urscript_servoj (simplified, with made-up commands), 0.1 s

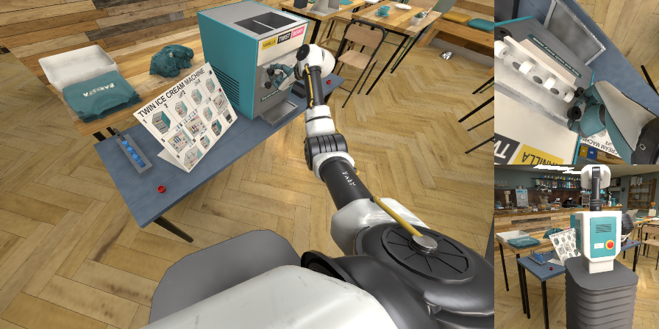R joints 58 27 63 50 -76 146, 743 -388 991, 90 44 -1, -2 2 -100, 16, tips 14 25 124, 15 67 125, 7 45 63, -10 43 56, -22 42 51. Torso joints 278. Base. Head -20 52. Camera 106 -31 1363, 51 -21 -84, -34 -94 3
servoj([1.0154, 0.4665, 1.1058, 0.8660, -1.3238, 2.5458])
rq_move(211)
set_thumb([0.014, 0.025, 0.124])
set_index([0.015, 0.067, 0.125])
set_middle([0.007, 0.045, 0.063])
set_ring([-0.010, 0.043, 0.056])
set_little([-0.022, 0.042, 0.051])
set_torso([0.278])
set_base([0.000, 0.000, 0.0000])
set_head([-0.3493, 0.9021])

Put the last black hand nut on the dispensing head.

servoj([1.0174, 0.4667, 1.1066, 0.8772, -1.3293, 2.5825])
rq_move(193)
set_thumb([0.014, 0.021, 0.124])
set_index([0.015, 0.072, 0.125])
set_middle([0.007, 0.044, 0.066])
set_ring([-0.010, 0.041, 0.059])
set_little([-0.022, 0.041, 0.053])
set_base([0.000, 0.000, -0.0005])
